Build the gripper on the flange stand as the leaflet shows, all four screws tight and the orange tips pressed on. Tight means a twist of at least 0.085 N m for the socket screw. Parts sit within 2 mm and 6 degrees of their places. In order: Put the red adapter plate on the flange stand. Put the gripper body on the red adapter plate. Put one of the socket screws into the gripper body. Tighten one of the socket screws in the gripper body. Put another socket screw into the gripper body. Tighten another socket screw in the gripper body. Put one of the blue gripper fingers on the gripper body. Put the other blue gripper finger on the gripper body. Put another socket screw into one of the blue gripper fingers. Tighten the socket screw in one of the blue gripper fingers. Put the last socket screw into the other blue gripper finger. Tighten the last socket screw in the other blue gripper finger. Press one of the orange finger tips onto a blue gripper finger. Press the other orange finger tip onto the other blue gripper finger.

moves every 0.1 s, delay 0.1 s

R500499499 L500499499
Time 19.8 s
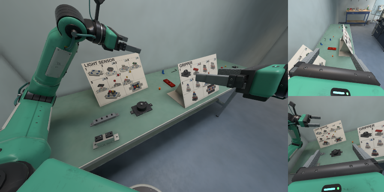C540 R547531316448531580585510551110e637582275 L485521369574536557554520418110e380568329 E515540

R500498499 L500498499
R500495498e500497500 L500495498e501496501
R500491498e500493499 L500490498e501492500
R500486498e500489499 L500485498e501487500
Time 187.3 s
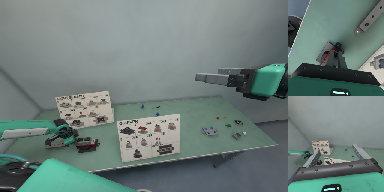C539 R547530316448531580585510551110e638581275 L376675329500600501446499584014e343552274 E515540

L500499502501549500500
L500499502501560501500
L501499502500557501500
L501499501500537501500
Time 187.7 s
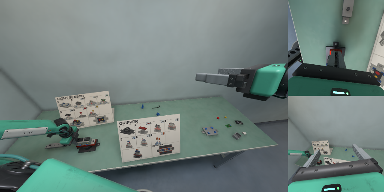C539 R547530316448531580585510551110e638581275 L376675331500600502509498600009e343553274 E515540

L501499500501515500500
hold
L501499499500500500500
hold
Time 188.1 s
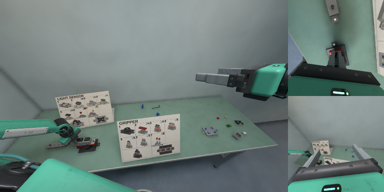C539 R547530316448531580585510551110e638581275 L376675331500600502532498595009e343553275 E515540

hold
L500499497500475500515
L500499496500450500505
L501499495500439499500
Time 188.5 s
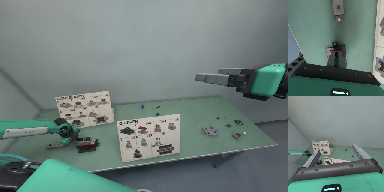C539 R547530316448531580585510551110e638581275 L376675331500600501509499600021e343553275 E515540

L502499495500442499500
L501498496500463500500
L501498498500485500500
hold
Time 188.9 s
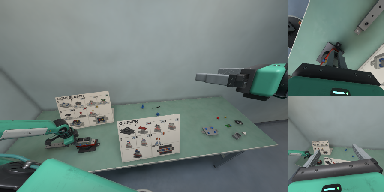C539 R547530316448531580585510551110e638581275 L376675329500600501446499584014e343552274 E515540

hold
hold
hold
L500499501500525501486
L500499502500550501500
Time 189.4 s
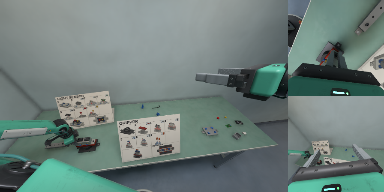C539 R547530316448531580585510551110e638581275 L376675330500600501448499585014e343552274 E515540

L500499502500561500500
L501499502500558500500
L501499501501537500500
L501499500501514500500
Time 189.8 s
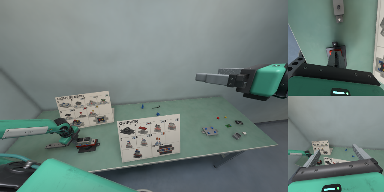C539 R547530316448531580585510551110e638581275 L376675331500600501526499596008e343553275 E515540

hold
hold
L500499497500475500515
L500499496500451500505
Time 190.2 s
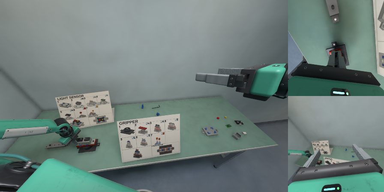C539 R547530316448531580585510551110e638581275 L376675331500600501528499596010e343553275 E515540

L501499495500440500500
L502499495500443500500
L502499496500463500500
L501499498500485500500
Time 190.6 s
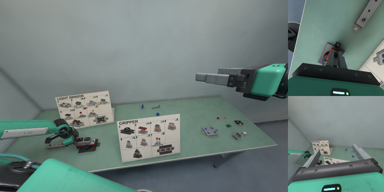C539 R547530316448531580585510551110e638581275 L376675329500600501450499587013e343552275 E515540

hold
hold
hold
hold
L500498501501525500486
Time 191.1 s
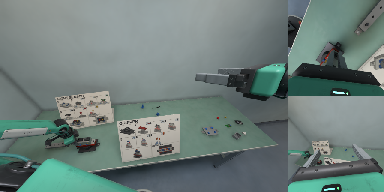C539 R547530316448531580585510551110e638581275 L376675329500600501446499584013e343552275 E515540

L500498502501550500500e499504498
L500499502500561501500
L501499502500557501500
L500499500500537500500
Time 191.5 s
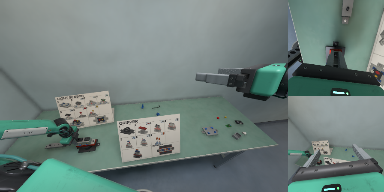C539 R547530316448531580585510551110e638581275 L376675331500600502510498599013e343553274 E515540

L500499500500514500500
hold
hold
hold
hold
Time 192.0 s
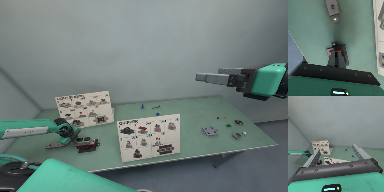C539 R547530316448531580585510551110e638581275 L376675331500600501531499595009e343553274 E515540

hold
L500499498500476500515
L500499496500451500505
L500499495500439500500
L501499495500443500500
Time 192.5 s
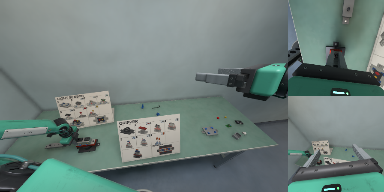C539 R547530316448531580585510551110e638581275 L376675330500600501487499599014e343553274 E515540

L502499496500463500500
hold
hold
L501499499500500500500
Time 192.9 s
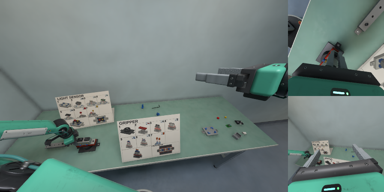C539 R547530316448531580585510551110e638581275 L376675329500600501446499584013e343552274 E515540

hold
L501498499500504500486
L500498501500525500500
L500499502500547500500
L500499502501558500500
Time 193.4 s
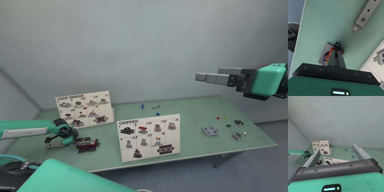C539 R547530316448531580585510551110e638581275 L376675330500600501467499594008e343553274 E515540

L501498502501557501500
L501498501501537501500
L501498500500514500500
hold
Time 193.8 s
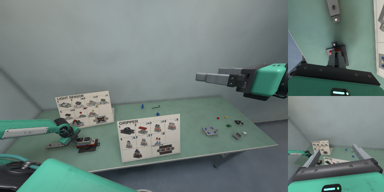C539 R547530316448531580585510551110e638581275 L376675331500600501531499595008e343553275 E515540

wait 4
L501497499
hold
hold
hold
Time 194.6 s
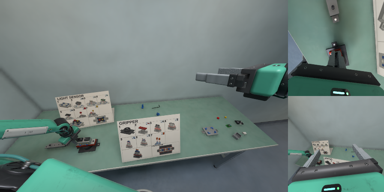C539 R547530316448531580585510551110e638581275 L376675331500600501531499595008e343553275 E515540

L501498497501476500514
L501498496500451500505
L501498495500440499500
L501499495500443499500
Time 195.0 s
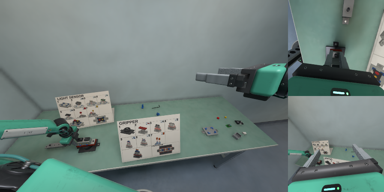C539 R547530316448531580585510551110e638581275 L376674330500600501487499599013e343552274 E515540

L501499496500463500500
L501499498500485500500
hold
hold
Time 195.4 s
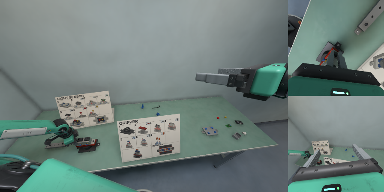C539 R547530316448531580585510551110e638581275 L376674330500600502445499584013e343552274 E515540

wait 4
L501500499
hold
hold
hold
L500499500500525500487
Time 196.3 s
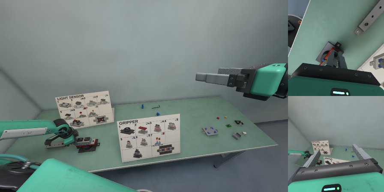C539 R547530316448531580585510551110e638581275 L376675330500600502446499584013e343552274 E515540

L500499502500550501500
L500499503500561501500
L501499502500557501500
L501499501501536500500
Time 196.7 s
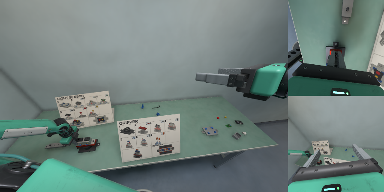C539 R547530316448531580585510551110e638581275 L376675331500600501510499599009e343553275 E515540

L501499500501514500500
hold
hold
L501499497500475500515
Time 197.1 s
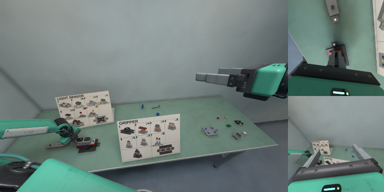C539 R547530316448531580585510551110e638581275 L376675331500600502531499595009e343553275 E515540

L501499496500451500505
L501499495500440499500
L501499495500443499500
L501499496500463500500
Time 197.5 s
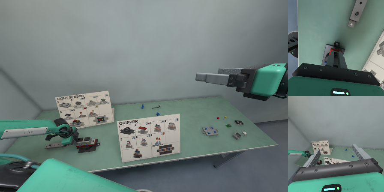C539 R547530316448531580585510551110e638581275 L376675330500600502466499594014e343552275 E515540

L501499498500485500500
hold
hold
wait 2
L501499500500525501486
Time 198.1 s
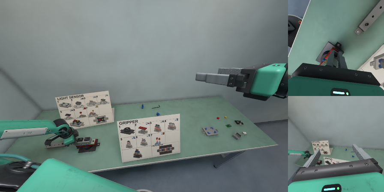C539 R547530316448531580585510551110e638581275 L376675330500600501446499584014e343552275 E515540

L500499502500550501500
L501499502500561500500
L501499502500557500500
L501499501501537500500
